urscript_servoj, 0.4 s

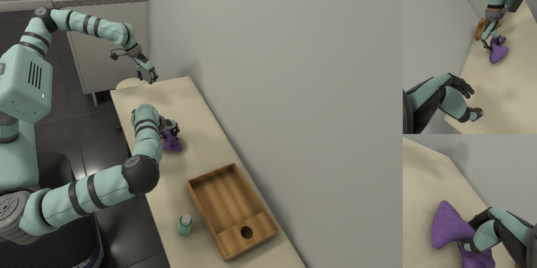R joints 130 41 -103 100 -130 68 -112, 601 18 844, 3 0 -100, 98 19 3, 15, tips 12 24 104, 18 51 105, 3 53 104. L joints 118 92 -89 104 129 -61 9, 588 270 922, 1 -1 -100, -75 66 -1, 32, tips 12 -17 104, 18 -61 105, 3 -62 105. Torso joints 94. Base. Camera 352 -586 1690, 35 52 -78, 91 -40 14
servoj([2.2725, 0.7200, -1.7925, 1.7433, -2.2676, 1.1910, -1.9511]) # right
rq_move(206) # right
set_thumb([0.012, 0.024, 0.104]) # right
set_index([0.018, 0.051, 0.105]) # right
set_middle([0.003, 0.053, 0.104]) # right
servoj([2.0602, 1.6088, -1.5552, 1.8076, 2.2436, -1.0579, 0.1509]) # left
rq_move(154) # left
set_thumb([0.012, -0.017, 0.104]) # left
set_index([0.018, -0.061, 0.105]) # left
set_middle([0.003, -0.062, 0.105]) # left
set_torso([0.094])
set_base([0.000, 0.000, 0.0000])

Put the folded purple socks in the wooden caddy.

servoj([2.3513, 0.7549, -1.7591, 1.7220, -2.1539, 1.2313, -2.0646]) # right
rq_move(254) # right
set_thumb([0.013, 0.035, 0.101]) # right
set_index([0.018, 0.043, 0.103]) # right
set_middle([0.003, 0.049, 0.103]) # right
servoj([2.0604, 1.6101, -1.5551, 1.8093, 2.2430, -1.0575, 0.1516]) # left
set_thumb([0.013, -0.017, 0.104]) # left
set_base([0.000, 0.000, -0.0002])
